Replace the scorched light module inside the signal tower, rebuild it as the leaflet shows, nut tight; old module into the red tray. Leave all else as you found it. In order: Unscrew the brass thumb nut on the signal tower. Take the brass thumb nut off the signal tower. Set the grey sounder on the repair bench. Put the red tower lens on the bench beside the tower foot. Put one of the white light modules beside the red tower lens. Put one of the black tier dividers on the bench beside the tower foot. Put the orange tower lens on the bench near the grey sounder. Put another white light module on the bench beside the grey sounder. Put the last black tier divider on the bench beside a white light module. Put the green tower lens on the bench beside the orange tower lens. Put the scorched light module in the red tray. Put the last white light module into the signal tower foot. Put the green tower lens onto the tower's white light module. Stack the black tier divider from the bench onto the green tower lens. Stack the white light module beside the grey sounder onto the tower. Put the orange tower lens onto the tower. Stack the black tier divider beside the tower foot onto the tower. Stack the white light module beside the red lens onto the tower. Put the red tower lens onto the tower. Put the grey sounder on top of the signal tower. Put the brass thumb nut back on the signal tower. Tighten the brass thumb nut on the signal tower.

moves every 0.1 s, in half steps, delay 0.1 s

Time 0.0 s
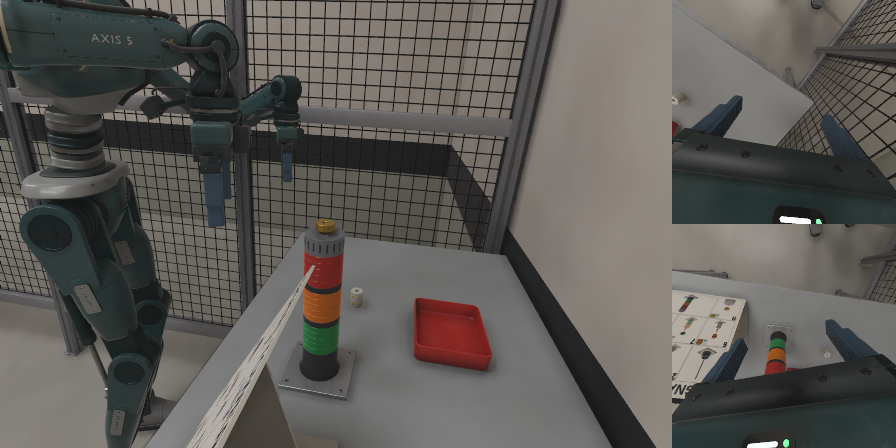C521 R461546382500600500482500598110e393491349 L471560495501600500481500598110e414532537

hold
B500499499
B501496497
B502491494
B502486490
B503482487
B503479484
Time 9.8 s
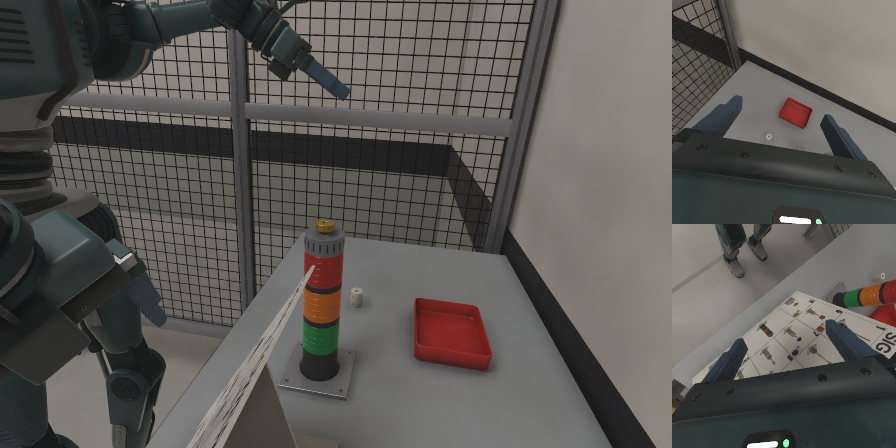C521 R460554314499587549556460573110e388515282 L505504422582557510512500401110e455461490

R570462601510504514500e599486540
R566454599506502514500e597474544
R562446599500500514500e597460548
R559440595494500512500e593446549
R553436589488502510500e587436553
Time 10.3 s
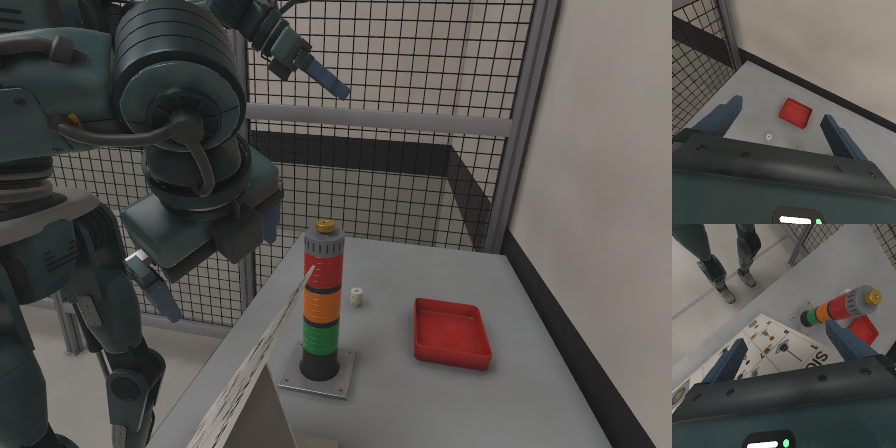C521 R478542340487584553562465570110e415506294 L505504422582557510512500401110e455461490

R547434581484504510500e577424555
R541430573480504508500e567420559
R537430565476506504500e557418561
R531430556474508502500e547414561
R529430548472512500500e537412563
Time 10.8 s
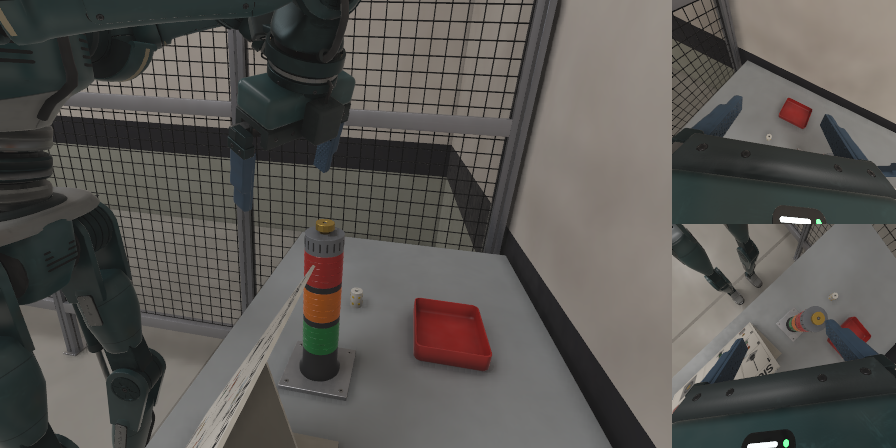C521 R489524360483591537567483572110e432485310 L505503422582557510512500401110e455461490

R525432540472514496500e523416556
R521434532474514494500e517424554
R520436526476514494500e509428554
R516440522478514492500e503434548
R514444518480514490500e499440544
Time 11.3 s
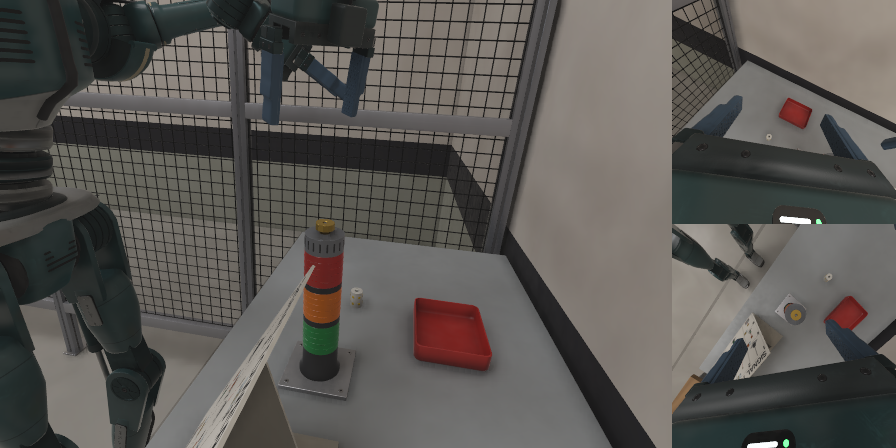C521 R495506370490598516576497566110e437464325 L505504422582557510512500401110e455461490

R512448514482514490500e497448540
R510454510484512492500e495456536
R506464508488510494500e496466528
R504474506490508494500e494476520
R504482502494504494500e496484512
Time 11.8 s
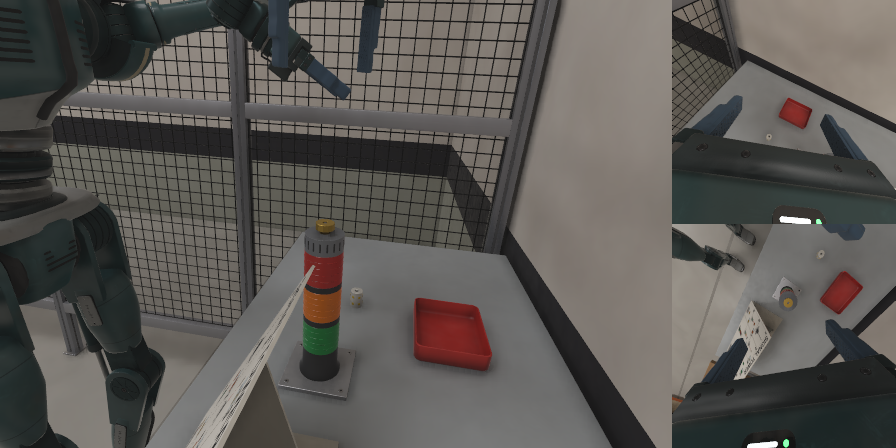C521 R497494373498600502582500557110e435454333 L505503422582557510512500401110e455461490

R502490502
hold
hold
hold
R500506500 L500504500
R500516500e500514502 L500516500e500514500
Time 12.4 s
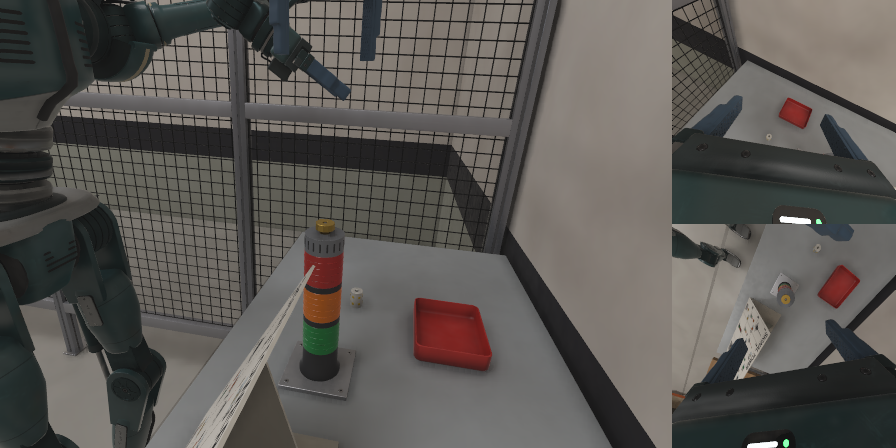C521 R498492374500600500583500556110e435453334 L505504422582557509512500401110e455461490

R500528500e500528502 L500530500e500528500
R500540500e500540502 L500540500e500540500
R500548500e502546500 L500546500e502546500
R500558498e502552496 L500556500e502552498
R500552498e502550498 L500552500e502550498
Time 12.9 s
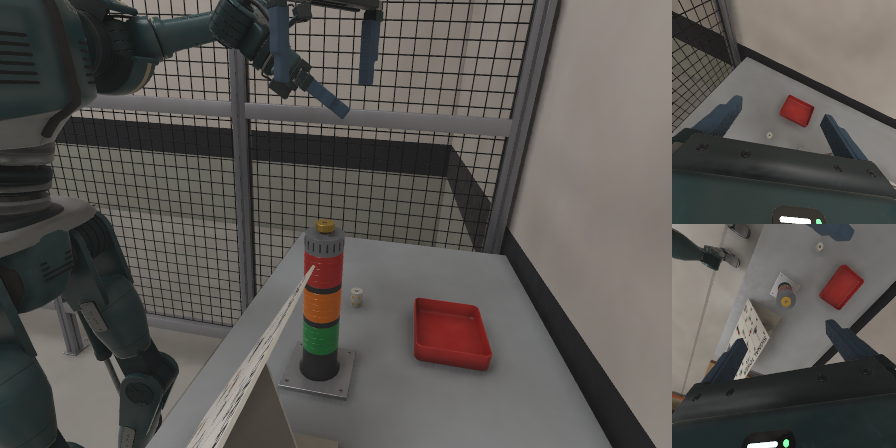C521 R497502374500600500583500556110e435464333 L505513422582557509512500401110e455472490

R500548500e500546500 L500548500e502546498
R500542502e500544502 L500544500e500544500
R500542500e500544502 L500544500e500544500
R500546500e500546502 L500546500e500546500
R500548500e500546500 L500548500e502546500
